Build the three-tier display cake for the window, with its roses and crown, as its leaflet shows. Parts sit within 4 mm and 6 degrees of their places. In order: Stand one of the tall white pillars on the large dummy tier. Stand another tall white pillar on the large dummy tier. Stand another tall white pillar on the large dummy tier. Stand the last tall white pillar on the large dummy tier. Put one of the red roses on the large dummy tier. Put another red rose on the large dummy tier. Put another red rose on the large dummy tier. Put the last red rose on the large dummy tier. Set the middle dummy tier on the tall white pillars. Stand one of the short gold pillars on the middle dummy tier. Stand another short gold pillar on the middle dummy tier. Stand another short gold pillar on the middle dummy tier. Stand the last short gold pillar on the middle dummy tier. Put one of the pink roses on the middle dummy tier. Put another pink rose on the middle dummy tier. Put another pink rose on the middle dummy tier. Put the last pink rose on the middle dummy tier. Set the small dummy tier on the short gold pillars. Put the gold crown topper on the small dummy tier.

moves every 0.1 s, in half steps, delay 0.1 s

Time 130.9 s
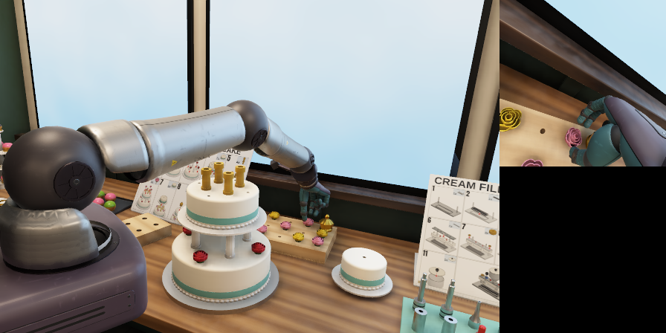C516 R552616523500600500562500578040t515520624i524574625m506574625r490540566l478539560e498528428

R499522496i500490500m500490500
R499510496t500506500i500494500m500495500
Rt500505500i500496500m500495500
R498502497t500503499i499500500m500499499
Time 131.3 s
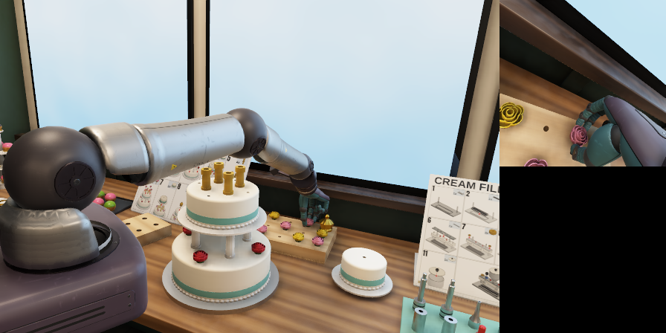C516 R552619523500600500562500578028t515524625i524567625m506568625r490540566l478539560e497532429

Rt501507498i499497499m500497498r500500498l501500498
Rt501511497i499495499m500495498r500500497
Rr500500497l501501497
Ri500495499m500495499r500500497
R499484496t501510498m500495499r500500497l501501498
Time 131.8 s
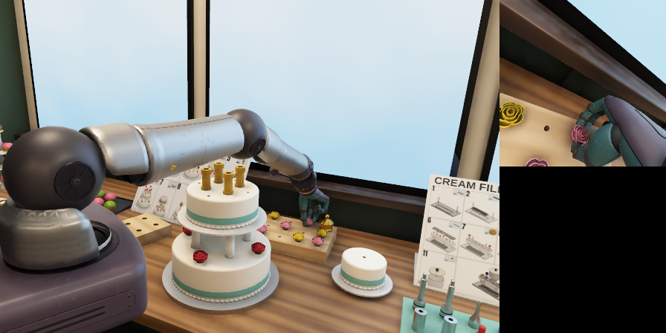C516 R552620523500600500562500578025t515526624i523567625m506566625r490540564l479539557e497533429

R499460496r500500497l500500498
R495424493500502500500i499495499m500495499r500500497l500500498
R488392484500506500500
R475376471500512500500r500501497l500501498
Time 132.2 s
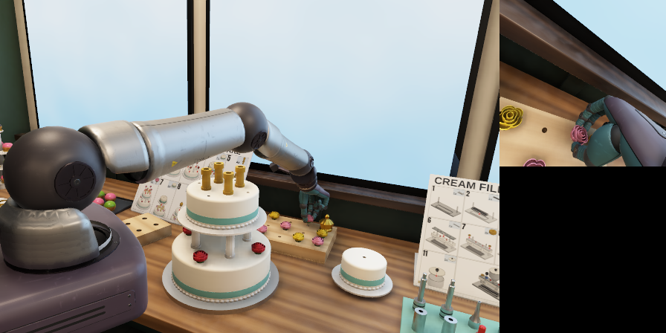C516 R552612523500600500563500578023t515527624i524566625m507566625r490540560l479540554e497523428

R463372458500520500500e473354475
R452378446500526500500
R446386438500530500500t500510498i500495499m499494498r500501498l500501498
R438392431500534500500
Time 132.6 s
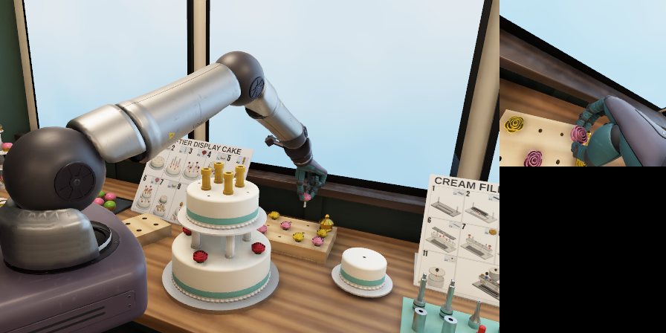C516 R547594518500600500570500571023t515527624i523566625m507565625r490541557l478541553e493503424

R433396427498536501500
R430400422498540501500m500495498r499502499
R429406421498540501500
R426410417498542501500
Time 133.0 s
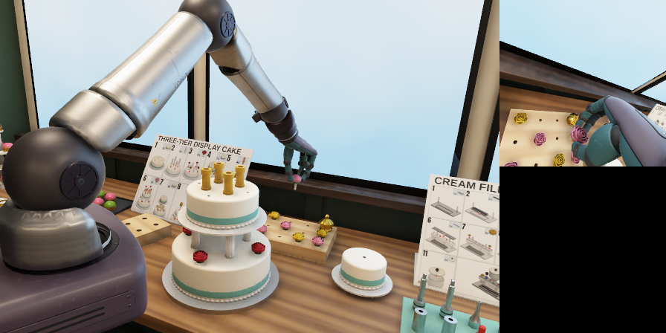C516 R536576506500600501583500555022t515528624i524565625m506565625r490542556l478542551e478480420

R422414415500542500500
R421418414500544500500
R417422412498544501500
R416428410498546501500
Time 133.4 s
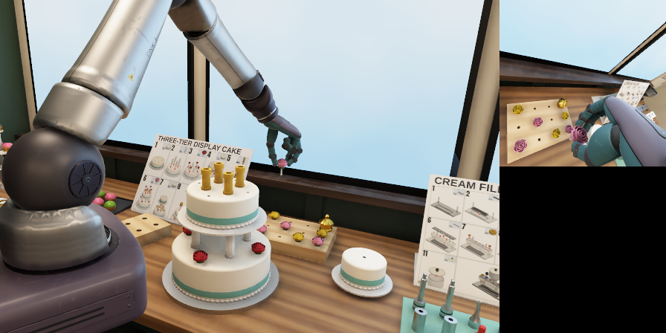C516 R521560490500600501595499530022t515528624i524565625m506565625r490543555l478542551e458463409

R415434408498546501500
R414440407498548501500
R412446408498548501500
R411456406497548500500
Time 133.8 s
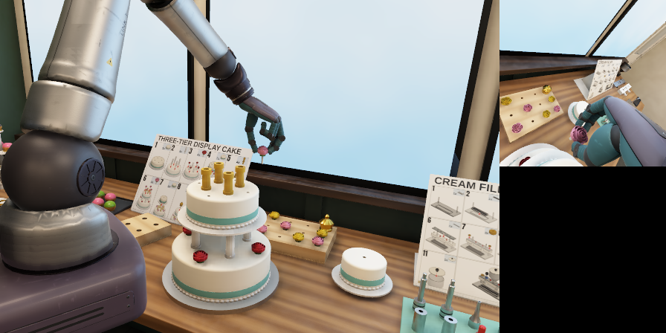C516 R507549475500600501600500502022t515528624i524565625m506565625r490543555l478542551e447454397

R411466406497548500500
R413482405498548501500
R413500405498548501500
R418532413498544501500
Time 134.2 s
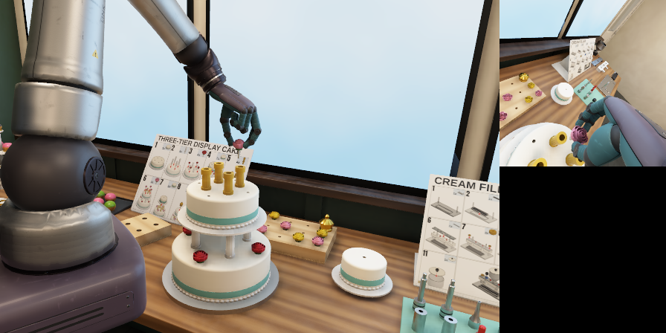C516 R494544461500600501597500478022t515528624i524565625m506565625r490543555l478542551e442451389

R431566427498538501500
R449586446498528501500
R470584468498516501500
R486564483
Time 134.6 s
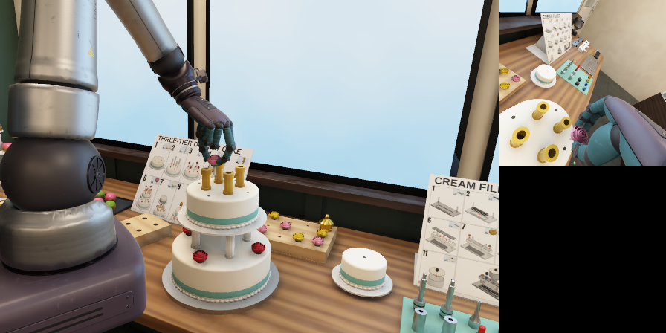C516 R482552448500600501590500456022t515528624i524565625m506565625r490543555l478542551e440450387

hold
hold
R498502497
hold
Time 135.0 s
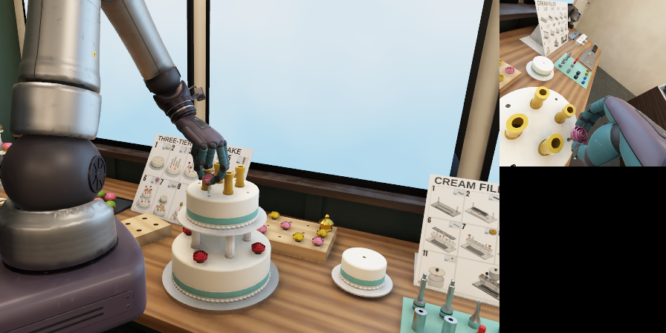C516 R480561447500600500588500453022t515528624i524565625m506565625r490543555l478542551e440452391

hold
hold
hold
R502500499
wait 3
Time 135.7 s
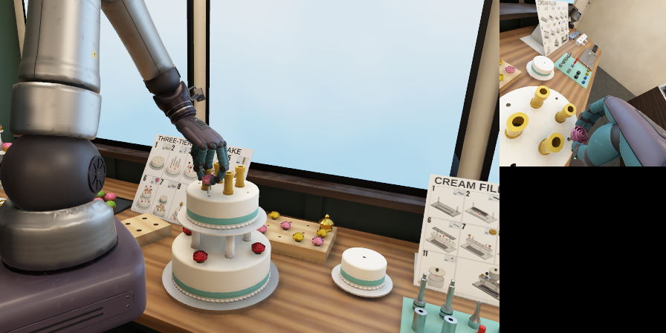C516 R480561447500600500588500453022t515528624i524565625m506565625r490543555l478542551e440452391

hold
R500508497
R499518496e508504514
R499532496
R500540497
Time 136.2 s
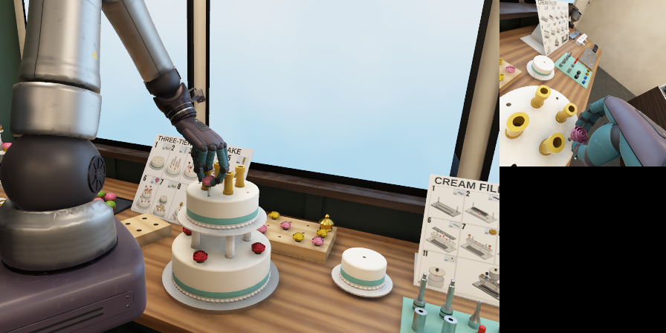C516 R480562447500600500588500453022t515528624i524565625m506565625r490543555l478542551e440452392

R500532497
hold
hold
hold
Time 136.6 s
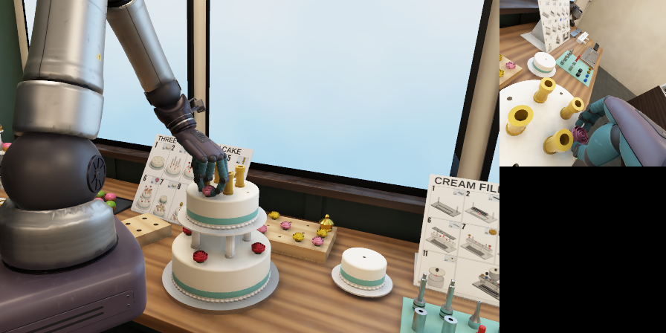C516 R480568447500600500588500453022t515528624i524565625m506565625r490543555l478542551e441453396

Rt500507498m500497499
Rt500502500i500499500m500499500
Rt500499500i500501500m500501500
Rt500497500i500503500m500503500
Rt500495500i500505500m500505500
hold
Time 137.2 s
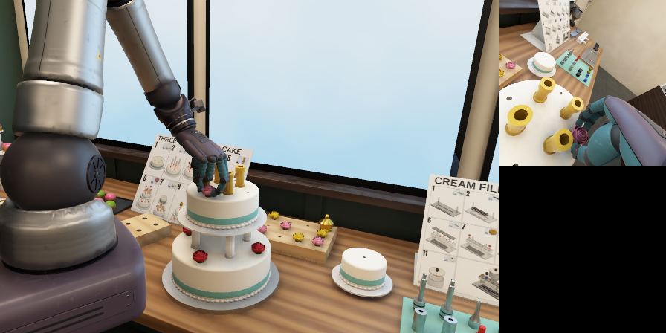C516 R480568447500600500588500453027t515525624i524567625m506567625r490543555l478542551e441453396

Rt500498500i500503500m500503500r500499502l500499501
Ri500502500m500502500r501496504l501497503
R500496497r500499505l500499504
R500482497r500499503l500499503
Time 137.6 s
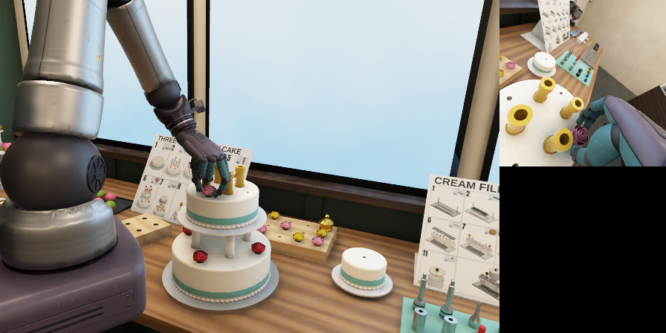C516 R480568447500600500588500453034t515522624i524571625m506571625r490541558l478540553e441453396

R502464499t500497500i500503500m500503500r500501505l500501504
R513432505500496500500l501499504
R530408515500490500500l501499504
R562410535500480500500r500500502
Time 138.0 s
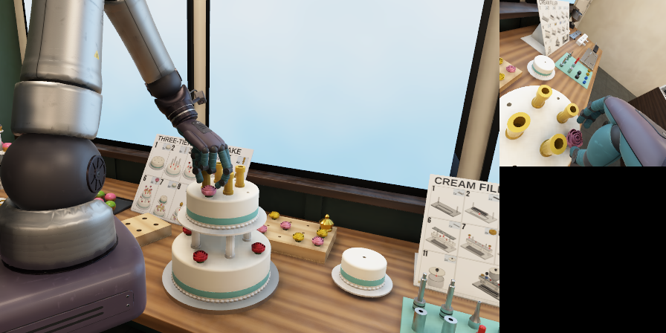C516 R481561447500600500589500454039t515520624i524574625m506574625r490541564l478539558e441452393

R588432551500472500500
R609466563500464500500r500499501
R618494568500462500500r500499501
R619516567502460499500
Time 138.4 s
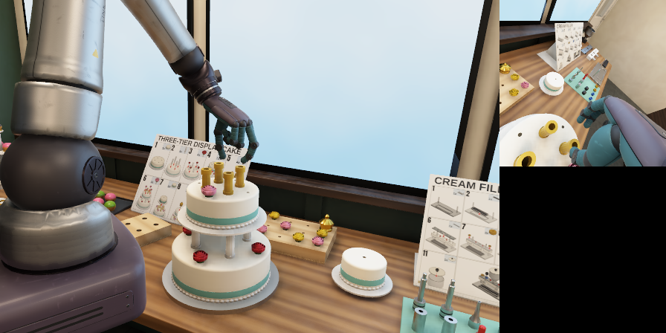C516 R496550456499600500595501470040t515519624i524574625m506574625r490541565l479539560e443451390

R618532566502460499500
R615546565502460499500
R611558563502462499500
R607568561502464499500
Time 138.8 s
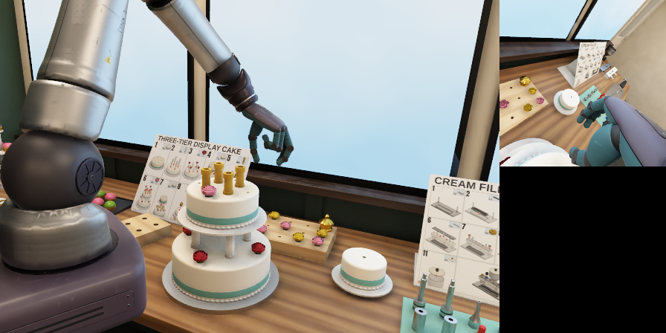C516 R516556468499600499600501493040t515519624i524574625m506574625r490540566l479539560e451456400

R602574560502466499500
R598582558502466499500
R593590554502468499500
R586600549502470499500
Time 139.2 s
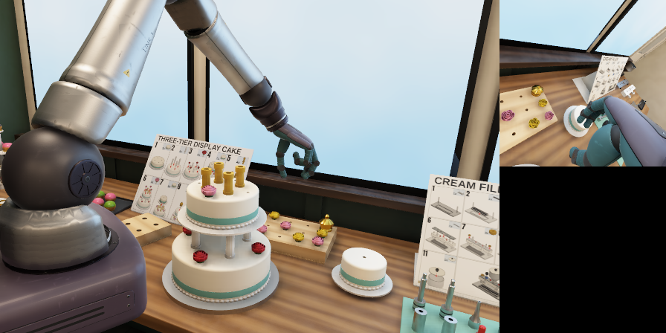C516 R534568479499600499599501513040t515519624i524574625m506574625r490540566l479539560e463465411

R581606545502472499500
R572614539503476500500
R563622536503478500500e575598540
R550628528503482500500e563602541
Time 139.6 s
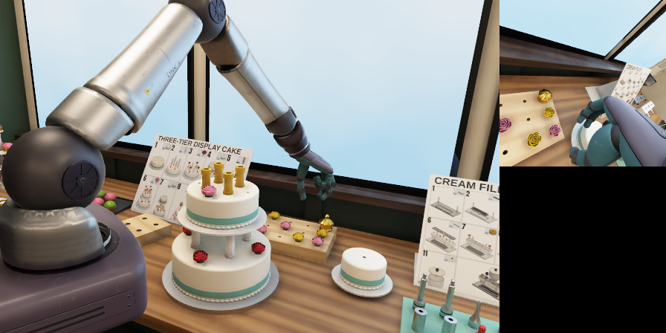C516 R549589487500600499595501530040t515519624i524574625m506574625r490540566l479539560e480483421

R538630522502486499500e548602540
R522614514e531590537
R511592505
R503554500
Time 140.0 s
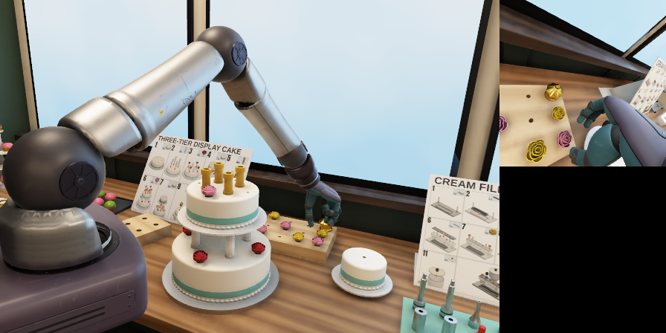C516 R554607491500600499593501536040t515519624i524574625m506574625r490540566l479539560e486496426

R499526498
hold
hold
hold
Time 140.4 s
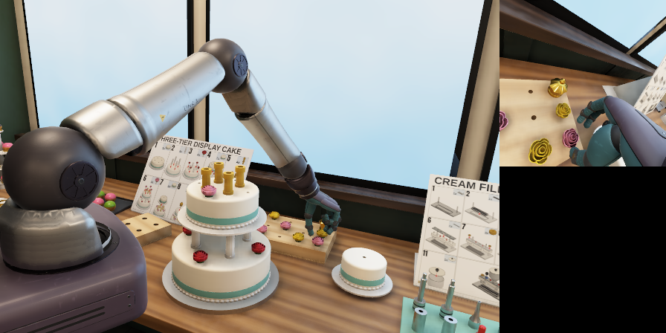C516 R555612491500600499593500536040t515519624i524574625m506574625r490540566l479539560e487501429

hold
R497514500
R496530501
R496540501
R497536500t500506500i500495500m500494500
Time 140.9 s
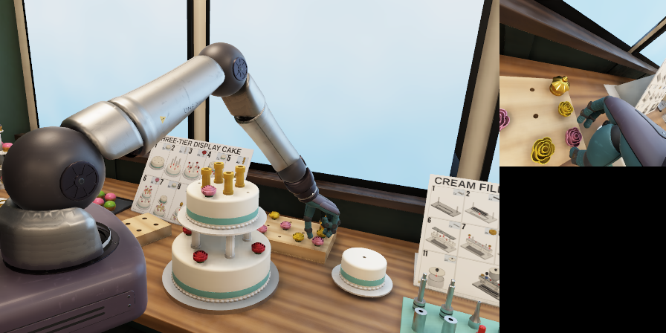C516 R554616491500600499593500536040t515519624i524574625m506574625r490540566l479539560e486503430

R499524498t500510500m500490500
R500510497t500504500i500495500m500495500
Ri500495500m500498500
Ri500497500
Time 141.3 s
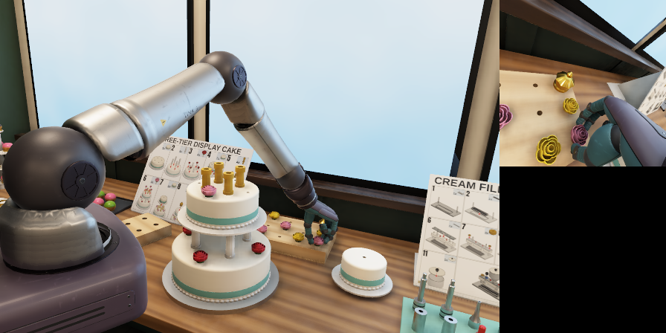C516 R554620491500600499593500536029t515524624i524568625m506568625r490540566l479539560e486506431

Rt501505499i499499499m500497499
Rt501510498i499499499m500496498r500500497l501500498
Rt501508499m500497499l501500497
Ri500497500m500496499r500500497
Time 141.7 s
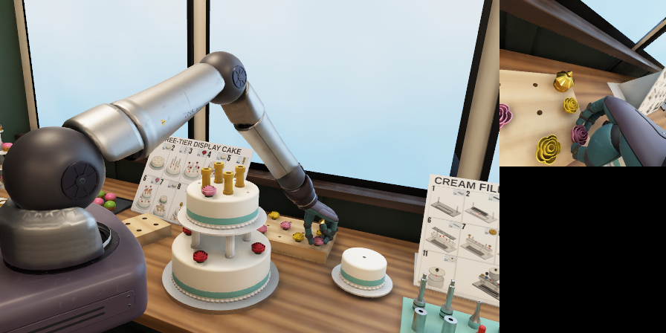C516 R554620491500600499593500536026t515527624i523568625m506567625r490540564l479539558e486506432

R500484497r500500497l501500497
R500460497t500506499m500495499r500500497
R491430491503502500500t500507498i499496499r500500497l500500498
R477406482503508500500t500508498r500500497l500500498
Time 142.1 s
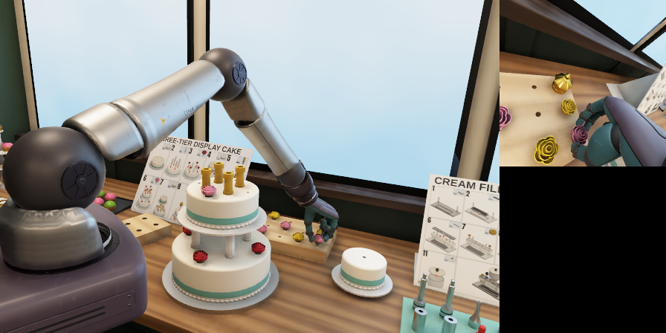C516 R554616491500600499593500536025t515527624i524567625m506566625r491540561l480539555e486505431

R459396470500516500500
R447392460500522500500
R437396454500526500500t500508498i500496499m500495498r499501498l500501499e435406470
R434398449500530500500t500509498m500494498
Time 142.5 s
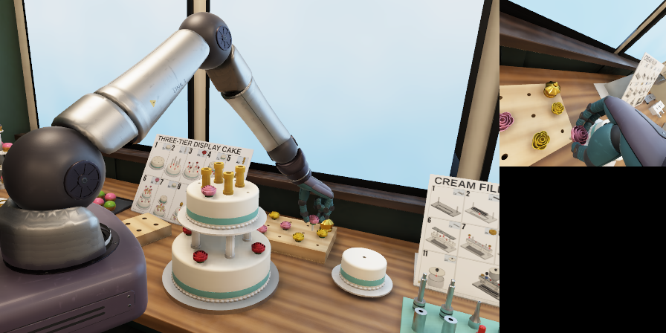C516 R547599487500600500596500527024t515527624i523567625m506566625r491540558l479539553e479490427

R430400447498530501500t500510498i500495499l500501499
R426402445498532501500r500501499l500501499
R425404443498532501500t501510498
R424408441498534501500r500502499l500501499
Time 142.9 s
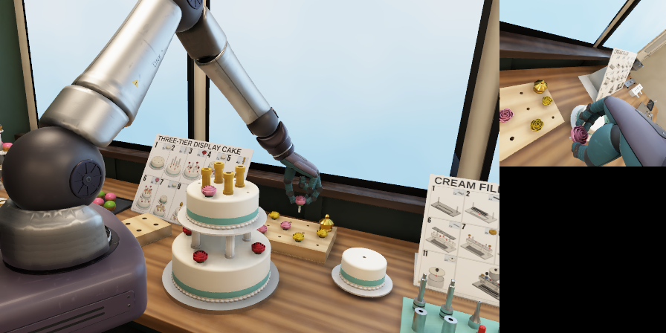C516 R534580477500600500600500507022t515528624i524566625m506565625r490541557l478541552e463472419

R421410441500534500500
R420412439500534500500
R417416439500536500500
R415422436498538501500
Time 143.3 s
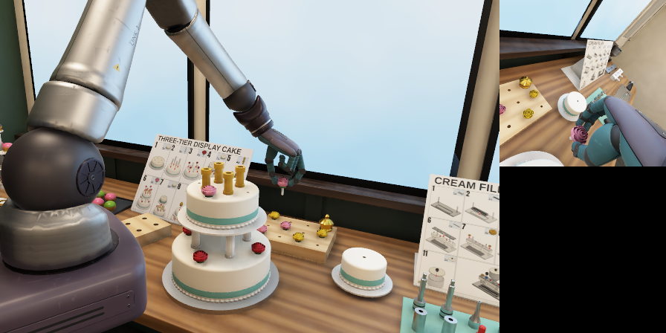C516 R522567469501600501599500490022t515528624i524566625m506565625r490543556l478541551e454463411

R412436435498538501500
R411456433498538501500
R423486444498532501500
R448516461498522501500
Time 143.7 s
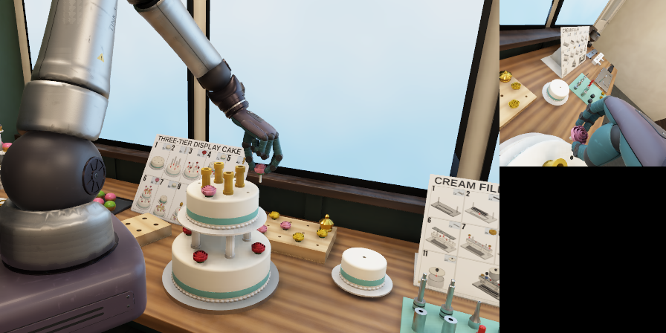C516 R507557458500600501595500468022t515528624i524566625m506565625r490543556l478541551e445456400

R472530478498512501500
Rt500508498i500497499l500501500
R497510495t500506499i500498500m500496499
hold
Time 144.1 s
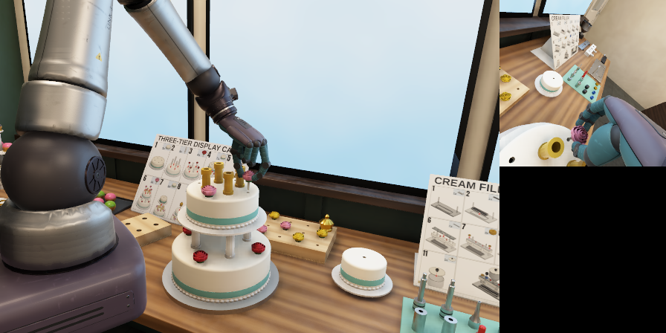C516 R502561455500600500592500461022t515528624i524566625m506565625r490543556l478542551e443455400

hold
hold
R499508498
R497518500
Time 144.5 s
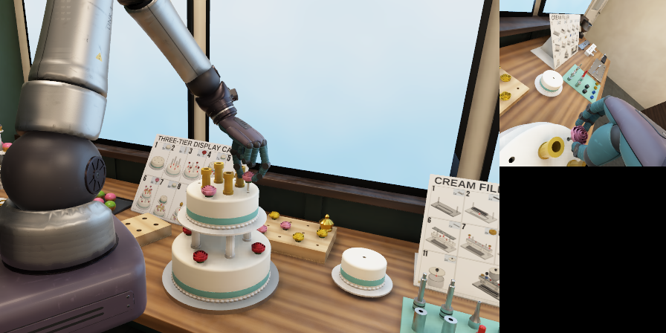C516 R502561455500600500592500461023t515528624i524566625m507565625r490543556l478542551e443455400

R497532500
R499540498
R500532497
R500518497
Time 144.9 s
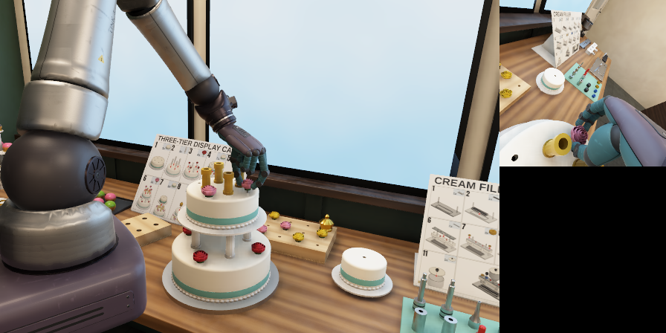C516 R502567455500600500592500461023t515528624i524566625m507565625r490543556l478542551e444457404

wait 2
Rt501505499m499497499
Rt500502500i500499500m500499500
Rt500499500i500501500m500501500
Rt500497500i500503500m501503500
Rt500495500i500506500m500505500
